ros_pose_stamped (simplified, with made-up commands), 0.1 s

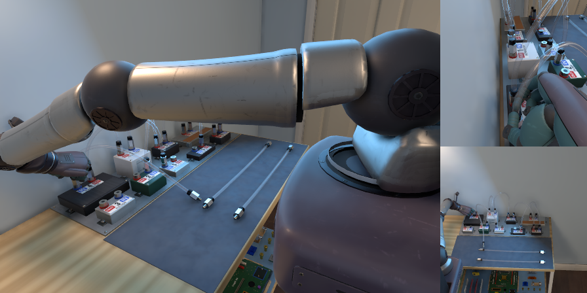R 795 -11 75, 55 -23 -80, -38 -92 0, 0, tips 19 36 103, 19 56 104, 7 44 66, -10 40 58, -21 40 53. Base. Camera 81 360 451, 46 -79 -40, -87 -49 -3
pose: {position: {x: 0.7949, y: -0.0107, z: 0.0751}, orientation: {x: 0.932, y: -0.184, z: 0.307, w: 0.061}}
gripper: {position: 0.0000}
thumb: {thumb_x: 0.0188, thumb_y: 0.0363, thumb_z: 0.1026}
index: {index_x: 0.0194, index_y: 0.0557, index_z: 0.1045}
middle: {middle_x: 0.0067, middle_y: 0.0439, middle_z: 0.0656}
ring: {ring_x: -0.0095, ring_y: 0.0404, ring_z: 0.0582}
little: {little_x: -0.0212, little_y: 0.0401, little_z: 0.0527}
base: {forward: 0.0000, left: 0.0000, turn_left: 0.000}

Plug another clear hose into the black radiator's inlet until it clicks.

pose: {position: {x: 0.7931, y: -0.0095, z: 0.0612}, orientation: {x: 0.933, y: -0.185, z: 0.304, w: 0.059}}
thumb: {thumb_x: 0.0213, thumb_y: 0.0597, thumb_z: 0.0894}
index: {index_x: 0.0239, index_y: 0.0322, index_z: 0.0900}
middle: {middle_x: 0.0067, middle_y: 0.0450, middle_z: 0.0627}
ring: {ring_x: -0.0105, ring_y: 0.0415, ring_z: 0.0568}
little: {little_x: -0.0214, little_y: 0.0414, little_z: 0.0509}
base: {forward: 0.0000, left: -0.0002, turn_left: 0.000}
